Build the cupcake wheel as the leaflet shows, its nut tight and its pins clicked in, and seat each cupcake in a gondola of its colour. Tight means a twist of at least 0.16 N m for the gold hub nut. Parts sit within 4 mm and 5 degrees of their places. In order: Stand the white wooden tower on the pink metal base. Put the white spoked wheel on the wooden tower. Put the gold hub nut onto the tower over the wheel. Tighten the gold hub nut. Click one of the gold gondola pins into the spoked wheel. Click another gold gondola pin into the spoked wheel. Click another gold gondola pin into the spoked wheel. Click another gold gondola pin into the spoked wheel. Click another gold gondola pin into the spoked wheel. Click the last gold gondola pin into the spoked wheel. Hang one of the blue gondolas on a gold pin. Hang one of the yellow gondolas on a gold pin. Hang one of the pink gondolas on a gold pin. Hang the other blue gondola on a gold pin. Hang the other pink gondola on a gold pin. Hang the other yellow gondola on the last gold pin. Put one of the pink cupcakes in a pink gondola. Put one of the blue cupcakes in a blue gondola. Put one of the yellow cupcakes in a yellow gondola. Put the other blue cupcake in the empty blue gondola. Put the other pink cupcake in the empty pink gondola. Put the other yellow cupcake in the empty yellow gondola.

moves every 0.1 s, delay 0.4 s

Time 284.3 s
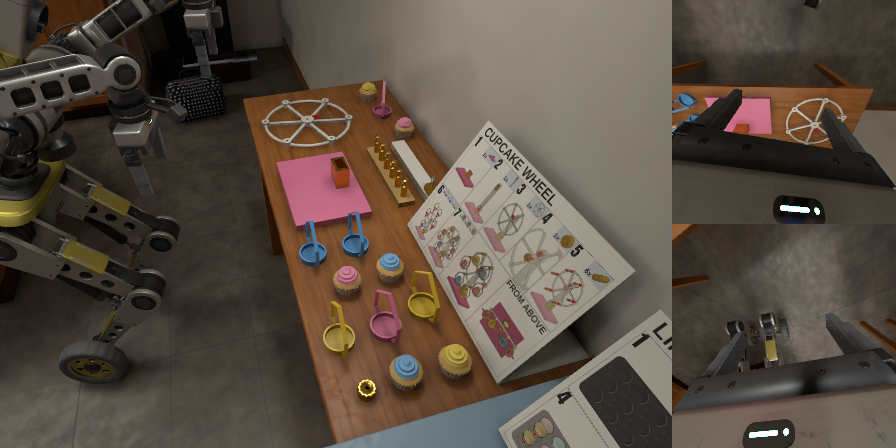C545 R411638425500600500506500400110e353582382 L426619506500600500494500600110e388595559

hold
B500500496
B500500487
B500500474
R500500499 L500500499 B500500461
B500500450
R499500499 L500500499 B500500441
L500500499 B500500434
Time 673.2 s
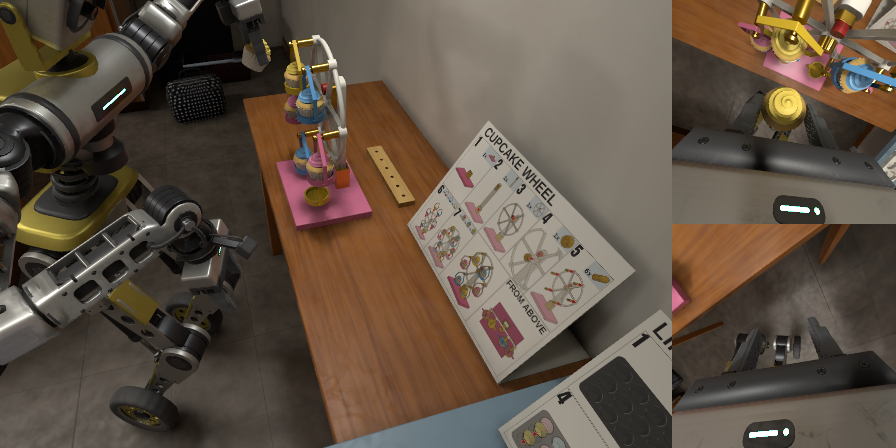C545 R455660372521597514499514401063e390617317 L459610475522597512543501410057e440565541

L508549482503505489500e528509463
L509550482503505488500e527511457
L510549483503505488500
L511548484503504489500
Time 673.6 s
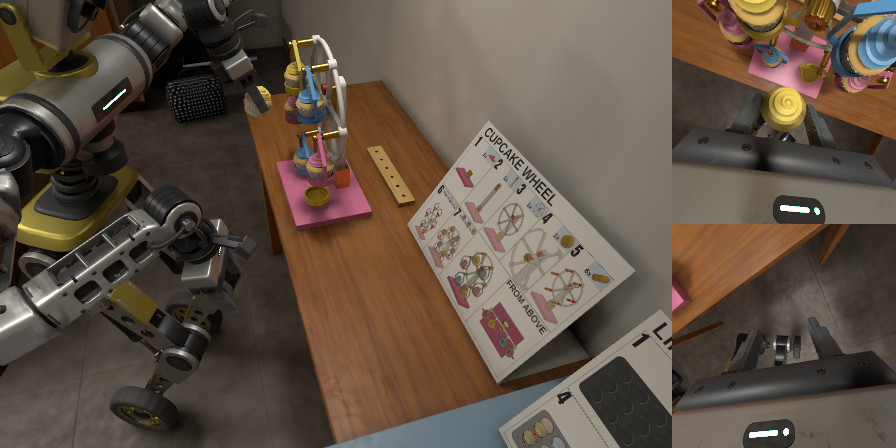C545 R455660372521597514499514401063e390617317 L460629467537591516539501408057e449564528

L513547484503504489500
L514543486503504490500
L514537490502504492500
L515528494501503494500e510531488
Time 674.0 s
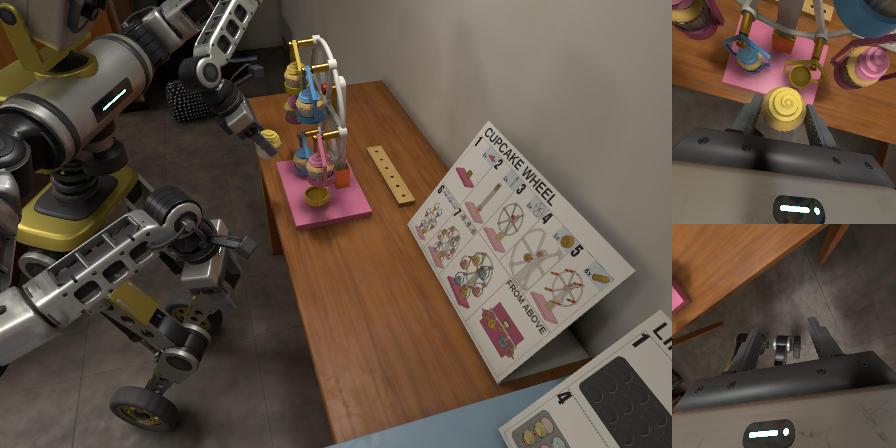C545 R455660372521597514499514401063e390617317 L466653459555581519532500405057e460570508

L514520497501502496500e508530499
L511512499501501498500e504518501
L507505500e501507502
L504501500500500499500
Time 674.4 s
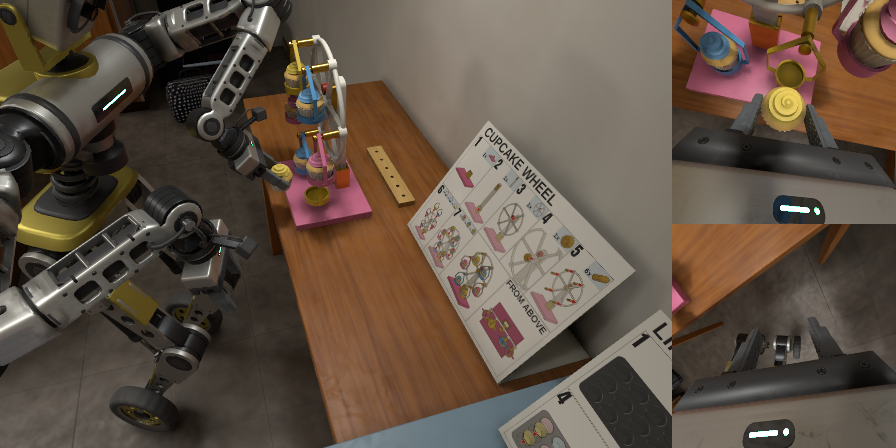C545 R455660372521597514499514401063e390617317 L471667455564574518527500404057e466583495

hold
L501500500
hold
hold
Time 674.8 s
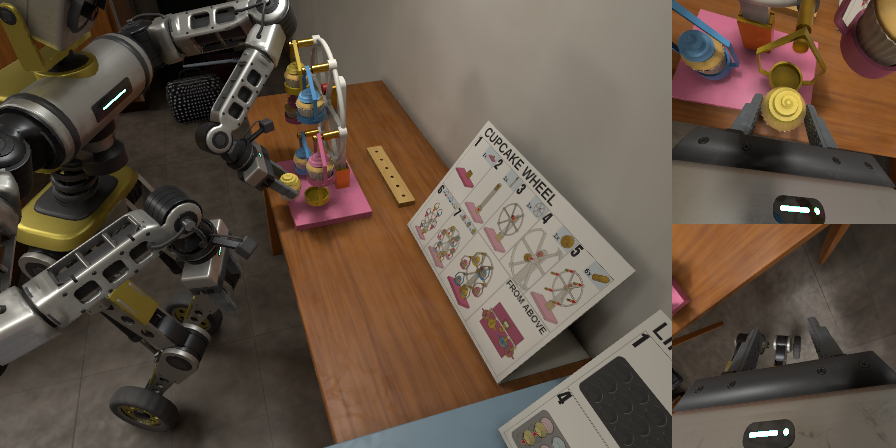C545 R455660372521597514499514401063e390617317 L475670455566573518527500404057e468588496

hold
L506500502e501505509
L513500505e501510517
L520501507501500499500e501506519
L523500507e499500514
L523500506e498497512
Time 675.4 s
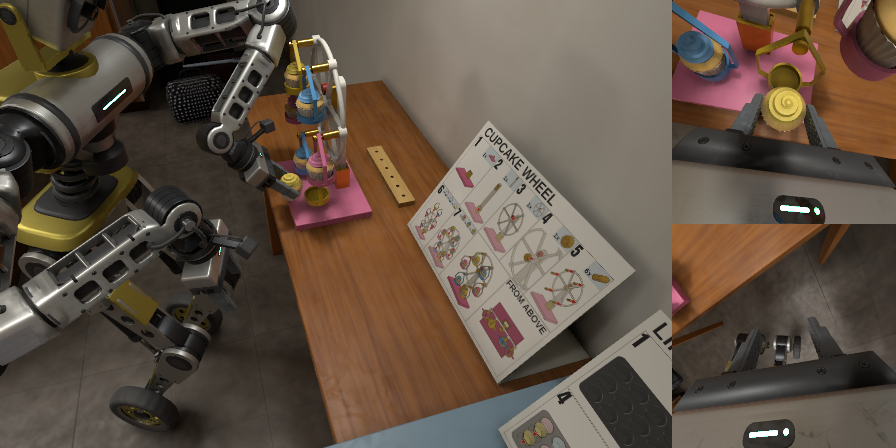C545 R455660372521597514499514401063e390617317 L475670455566573518527500404057e468589497

L521501506e498497510
L515504505
L509506503
L504508501
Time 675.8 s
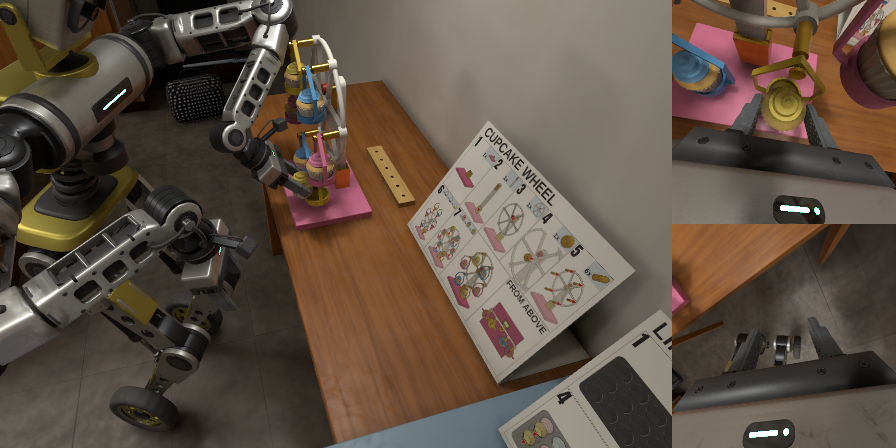C545 R455660372521597514499514401063e390617317 L485670458567572519527501404057e468590504

L501508500
L500507500
L500506500
hold
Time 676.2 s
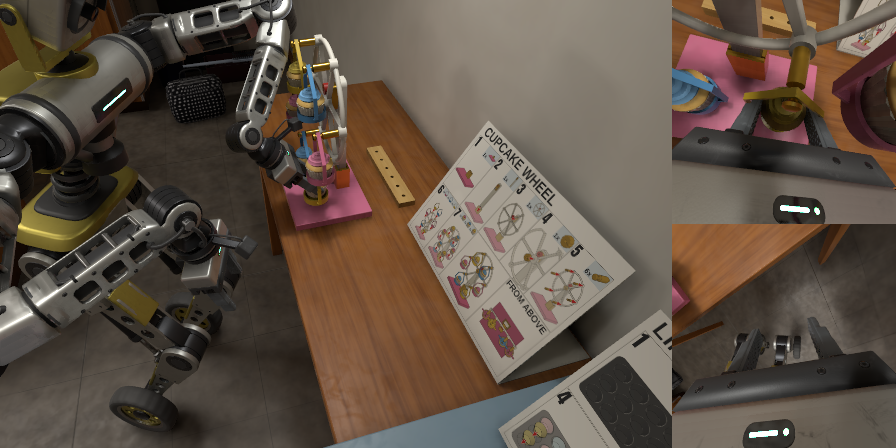C545 R455660372521597514499514401063e390618317 L490672459567572519527501404057e468591506

hold
hold
L500500500500500500507
hold
